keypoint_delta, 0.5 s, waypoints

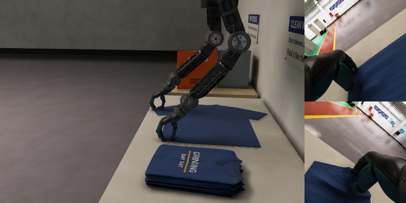R 36 604 1956, 0 100 1, -99 -1 14, 32, tips 15 24 124, 21 71 126, 4 71 125, -12 71 122. L 76 604 1471, 0 100 0, 99 0 -15, 32, tips 15 -25 124, 21 -71 126, 4 -72 125, -12 -71 122. Base. Camera 1419, 0 27 96, 100 0 0

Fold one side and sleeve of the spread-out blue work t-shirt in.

R503503499469500505533500496t503530491i499484496m500491497r500494500 L503502499468500505531501495t503471490i500517495m500509497r500506500 B500500500
